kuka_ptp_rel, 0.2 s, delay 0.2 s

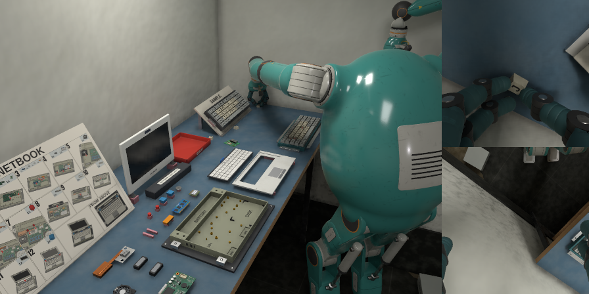R joints 18 141 22 134 -40 68 140, 289 -231 263, 0 0 -100, 0 100 0, 126, tips 0 -75 146, 12 74 147, -12 74 147. L joints 94 24 -60 21 -99 64 93, 740 145 20, 29 -17 -94, 20 97 -12, 6, tips 0 13 146, 12 -13 147, -12 -7 146. Torso joints 439. Base. Camera -949 759 710, 86 -21 -46, -25 -97 -2

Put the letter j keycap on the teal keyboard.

R: PTP_REL {A1 -0.19, A2 0.02, A3 -0.03, A4 -0.09, A5 -0.05, A6 -0.06, A7 -0.11}
L: PTP_REL {A1 -0.33, A2 4.26, A3 1.21, A4 7.44, A5 2.70, A6 4.83, A7 -9.54}
L: GRIP(2.1)
